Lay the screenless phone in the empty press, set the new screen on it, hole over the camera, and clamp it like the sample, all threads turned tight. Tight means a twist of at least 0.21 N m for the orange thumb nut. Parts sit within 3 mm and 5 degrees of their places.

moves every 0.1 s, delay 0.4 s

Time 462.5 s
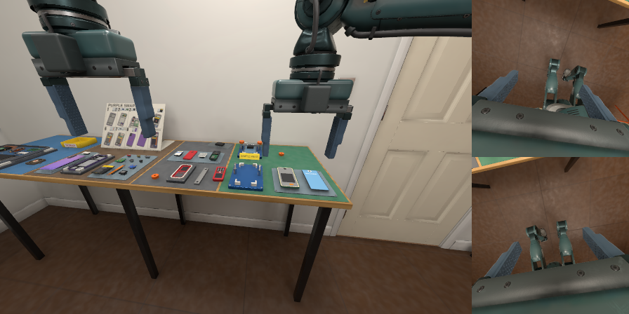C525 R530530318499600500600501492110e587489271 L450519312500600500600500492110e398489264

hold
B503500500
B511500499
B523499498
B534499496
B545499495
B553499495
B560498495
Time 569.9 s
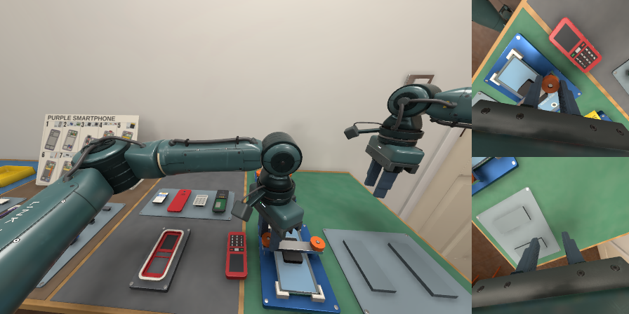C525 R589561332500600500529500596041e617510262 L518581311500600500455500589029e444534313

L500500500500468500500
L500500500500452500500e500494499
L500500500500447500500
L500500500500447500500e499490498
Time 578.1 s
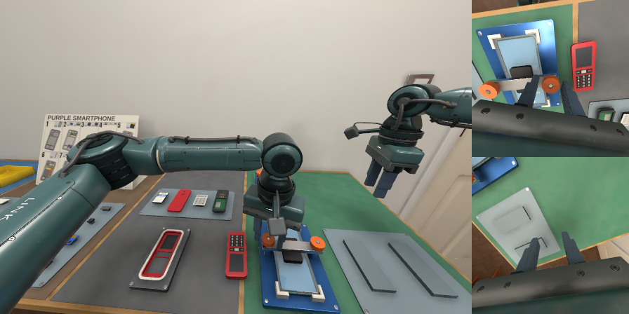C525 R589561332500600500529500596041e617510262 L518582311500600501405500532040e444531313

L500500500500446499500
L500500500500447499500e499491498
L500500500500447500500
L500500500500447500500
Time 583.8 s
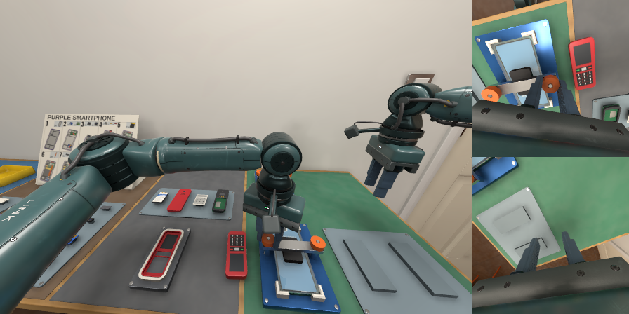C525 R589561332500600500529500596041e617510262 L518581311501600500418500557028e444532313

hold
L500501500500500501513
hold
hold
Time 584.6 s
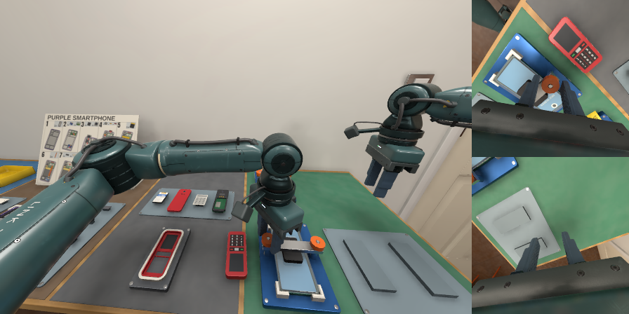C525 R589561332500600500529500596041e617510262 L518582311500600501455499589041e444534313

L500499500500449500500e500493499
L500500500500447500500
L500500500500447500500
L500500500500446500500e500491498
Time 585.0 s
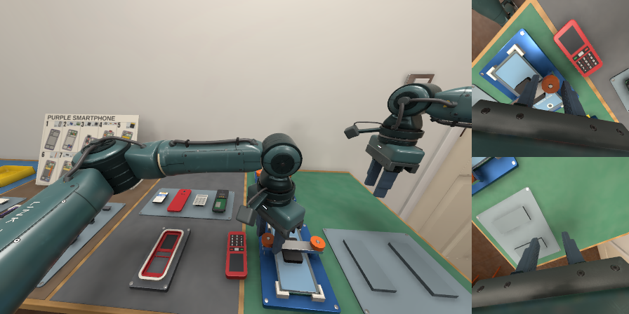C525 R589561332500600500529500596041e617510262 L518582311501600501438500578041e444534313

L500500500500446500500
L500500499500447500500
L500500500500447500500
L500500500500447500500e499491498
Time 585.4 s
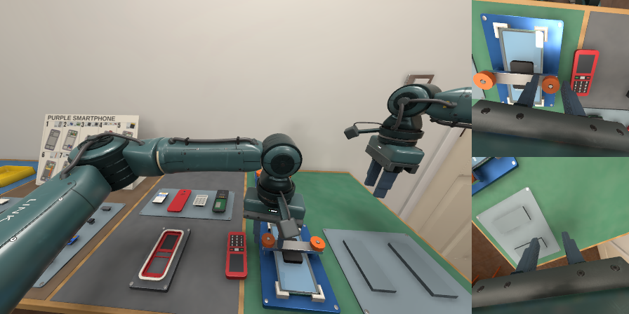C525 R589561332500600500529500596041e617510262 L518582311500600501401500513041e444532313

L500500500500447499500
L500499500500447499500
L500499500500446500500e500491498
L500500500499446500500
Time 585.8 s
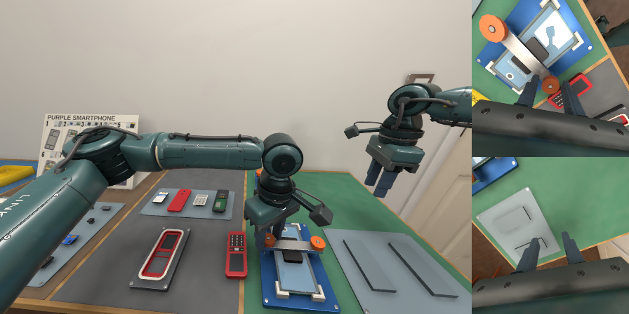C525 R589561332500600500529500596041e617510262 L518582311500600501420501440041e444528312

L500500500500447500500e500489497
L500500500500447500500
L500500499500447500500
L500500500500446500500e500489496
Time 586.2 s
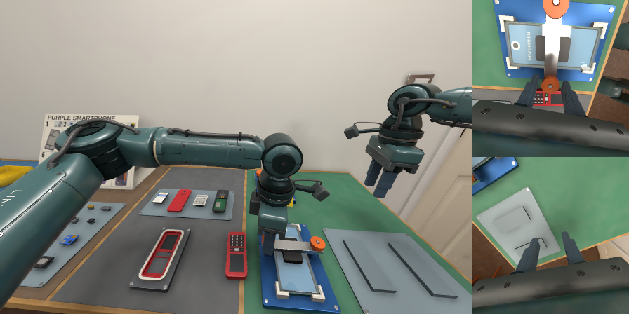C525 R589562332500600500529500596041e617511262 L518582311500600501485501401041e444525311

L500500500500447499500
L500499500500447499500
L500500500500447500500e502488495
L500500500500446500500
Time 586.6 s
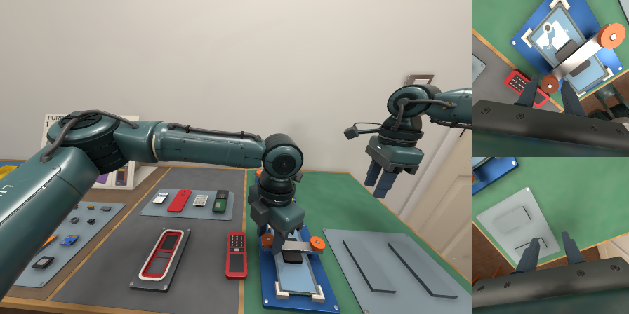C525 R589562332500600500529500596041e617511262 L518582311500600501559501419041e444521310

L500500500500447500500
L499500500500447500500e502487494
L500500500500446500500
L500500500500448500500
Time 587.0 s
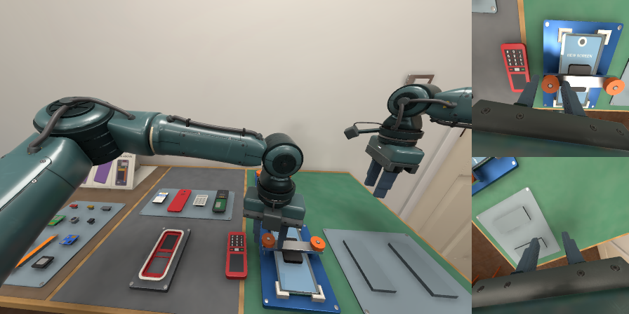C525 R589561332500600500529500596041e617510262 L518581311500600501599500483041e444516308

L500500500500458499500e502488494
L500500500500469499500
L500500500500483500500
hold
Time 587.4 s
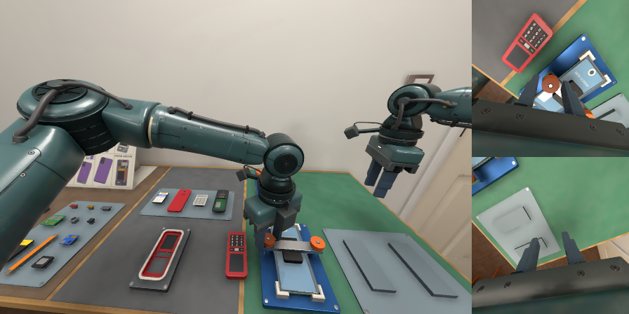C525 R589561332500600500529500596041e617510262 L518581311500600501582500557041e445511306

hold
L500500500500500500483
hold
hold
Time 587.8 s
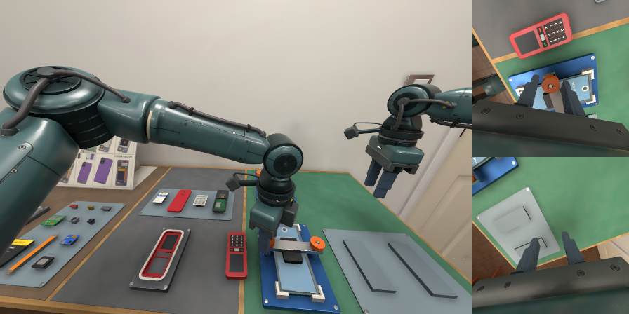C525 R589562332500600500529500596041e617510262 L518582311500600501555499584041e446507304

hold
L500500500500504500500
L500500500500522500500
L500500500500542500492
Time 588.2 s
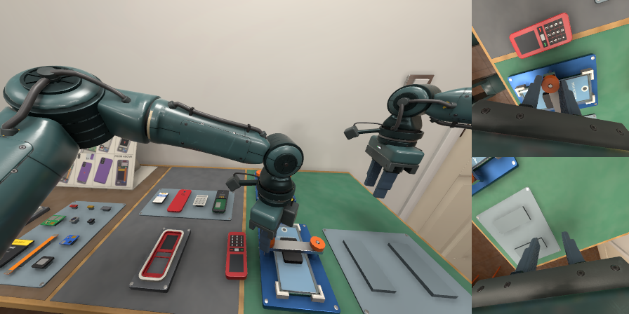C525 R589562332500600500529500596041e617510262 L518582311500600501555499584030e446507304

L500500500500553500500e497512506
L500500500500555500500
L500500500500555500500
L500500500500555500500e498511505
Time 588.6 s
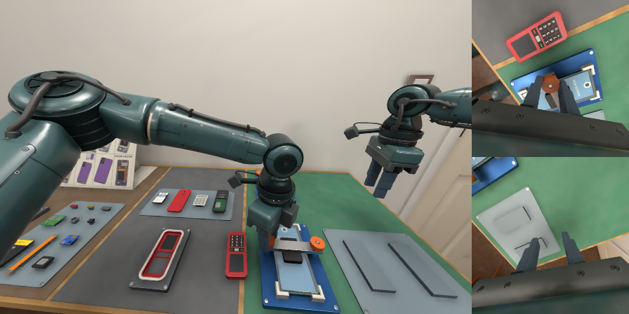C525 R589562332500600500529500596041e617510262 L518582311500600501571499570029e446508304

L500500500500555500500
L500500500500555500500
L500500500500555500500
L500500500500555501500e500510504
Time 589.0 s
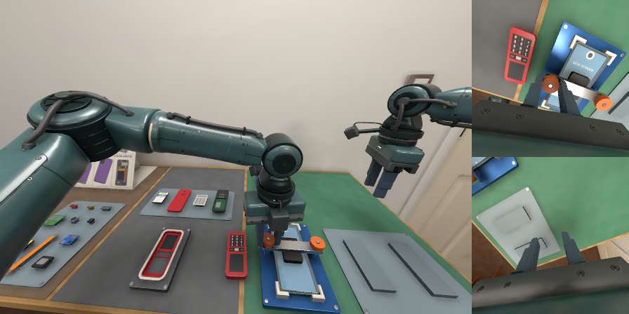C525 R589561332500600500529500596041e617510262 L518582311500600501600500499029e444514307

L501500500500555501500
L501500500500555500500
L501500500500555500500e500508502
L501500500500555500500
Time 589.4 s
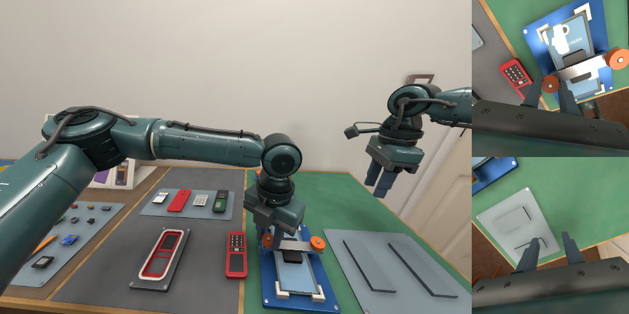C525 R589561332500600500529500596041e617510262 L518582311501600500569500427029e443520309

L501500500500555500500
L501500500500555500500e499507502
L501500500500555500500
L501501500500555500500
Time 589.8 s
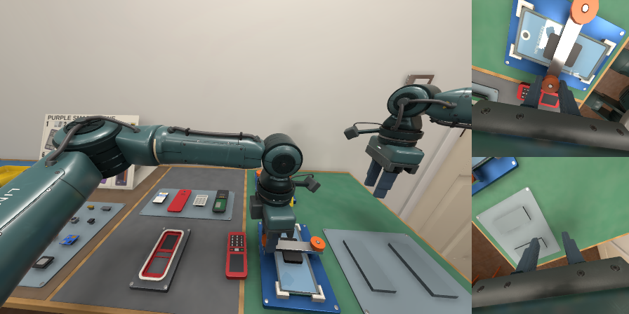C525 R589561332500600500529500596041e617510262 L518582311500600500496500400029e444523311

L501501500500555500500e500508502
L501501500500555500500
L501501500500555500500
L501501500500554500500e500506501
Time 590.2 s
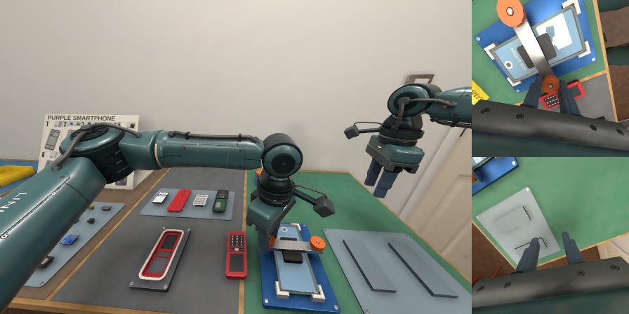C525 R589561332500600500529500596041e617510262 L518582311500600501426500433029e444527312

L501501500500555500500
L501501500500552500500
L501501500500534500500
hold
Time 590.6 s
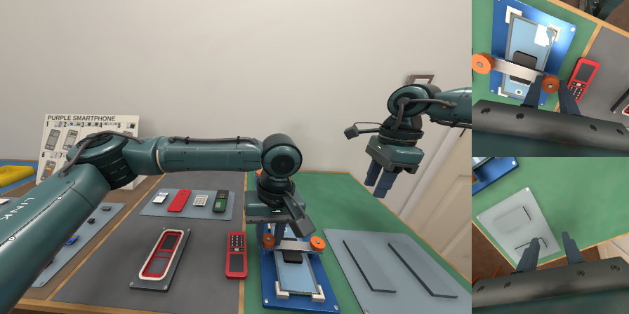C525 R589561332500600500529500596041e617510262 L518582311500600501400500506029e444531313

L500500499500503500500
hold
hold
L500500500500510500500
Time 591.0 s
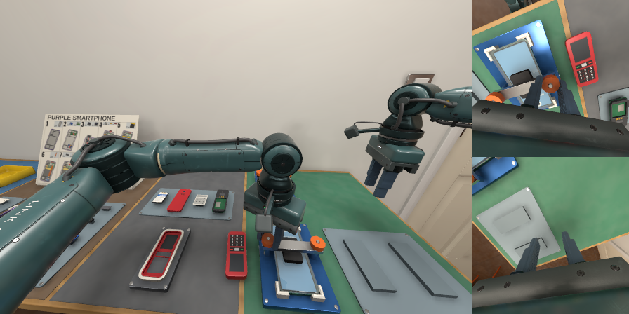C525 R589561332500600500529500596041e617510262 L518582311500600501420500560028e444533313

L500500500500518500500e500499500
L500500500500515500500
hold
hold
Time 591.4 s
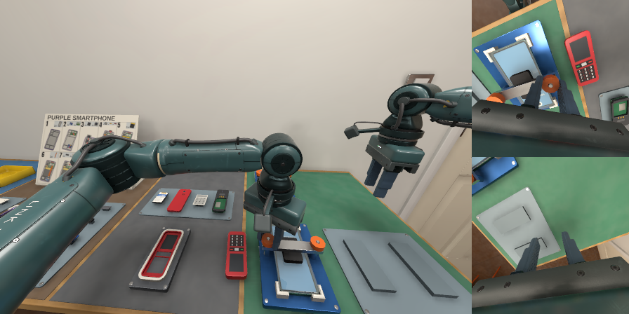C525 R589561332500600500529500596041e617510262 L518582311500600501421500561028e444533313

hold
L500501500500511500500
L500501500500519500500
L500501500500515500500
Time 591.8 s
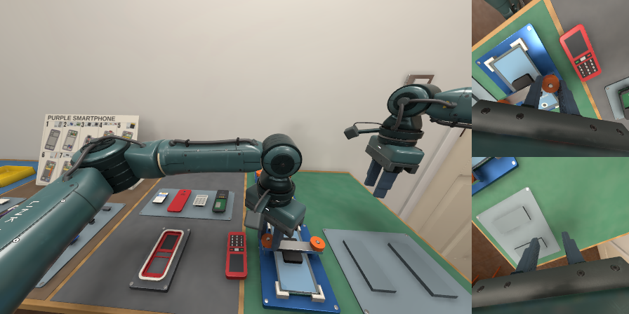C525 R589561332500600500529500596041e617510262 L518582311500600501432500573028e444533313

hold
hold
L500500501500501500512
hold
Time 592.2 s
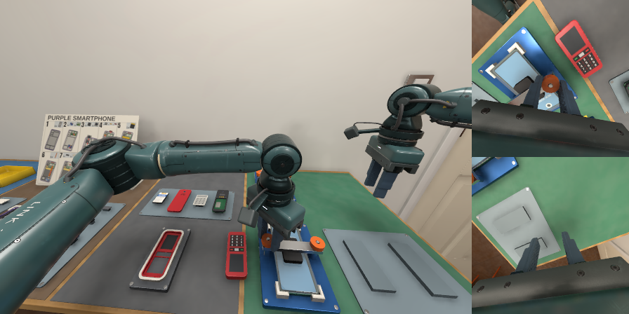C525 R589561332500600500529500596041e617510262 L518582311501600501444500583029e444534313

hold
hold
L500498500
L498489501500498500500
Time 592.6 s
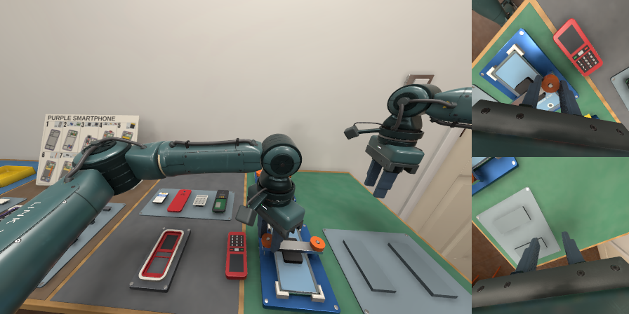C525 R589561332500600500529500596041e617510262 L518582311501600501445500584036e444534313

L494478502500495500500
L482474508500489500500
L470475515500484500500
L462477519499481500500e466487494
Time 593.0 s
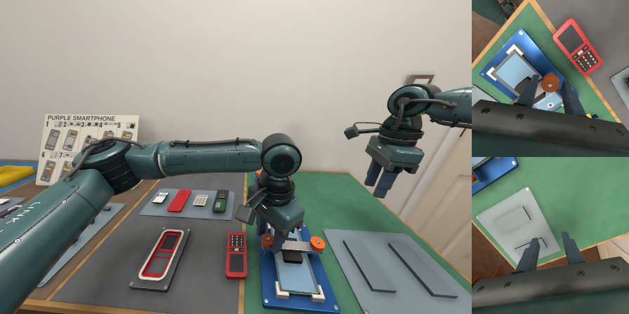C525 R589561332500600500529500596041e617510262 L518581311501600501446500584041e444534313

L459479520499480501500
L459480520500481501500
L460481520500482500500
L466484517500485500500e473489489
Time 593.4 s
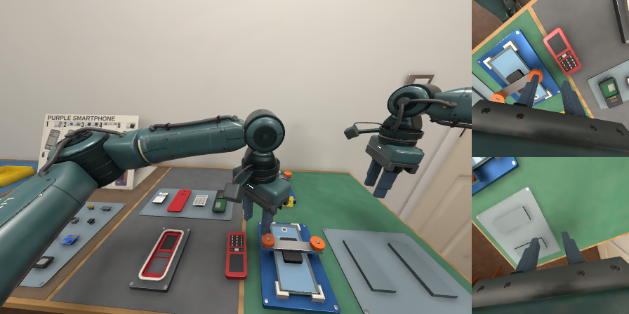C525 R589561332500600500529500596041e617510262 L509571316501600501432500573041e437530312

L474488512500489501500e479484488
L487493507e491488493
Le497495497
L500500500500500500500
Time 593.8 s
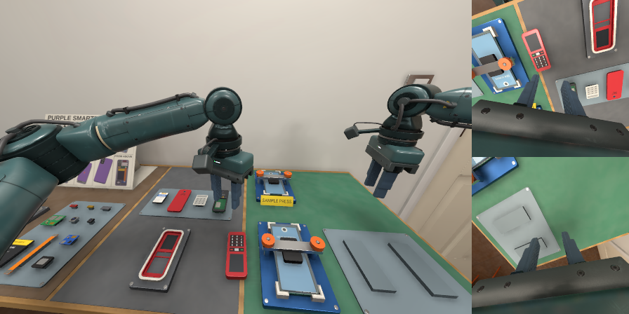C525 R589561332500600500529500596041e617510262 L492563324501600500414500552041e423526309

hold
hold
hold
hold
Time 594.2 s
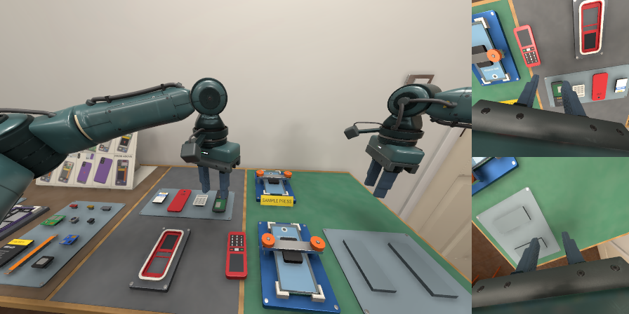C525 R589561332500600500529500596041e617510262 L487560327500600500411500546041e417521305

hold
hold
hold
hold
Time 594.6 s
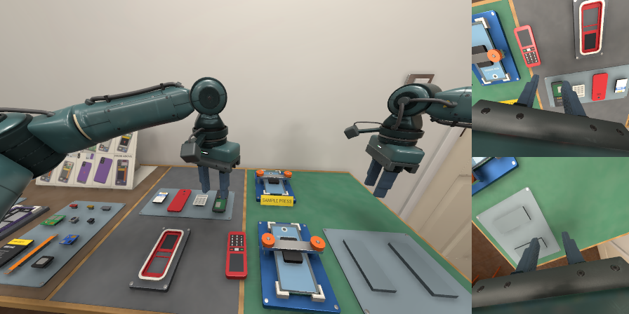C525 R589561332500600500529500596041e617510262 L487560326500600500411500546041e417521305

hold
hold
hold
hold
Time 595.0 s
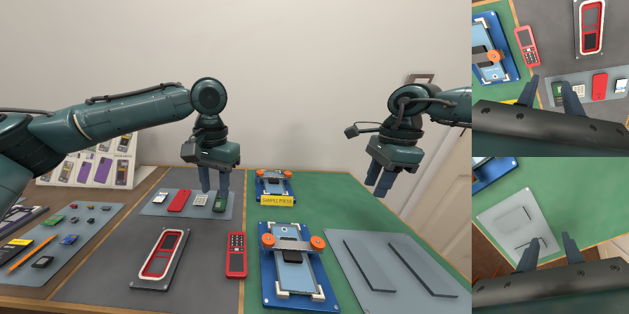C525 R589561332500600500529500596041e617510262 L487560326500600500411500546041e417521305

done
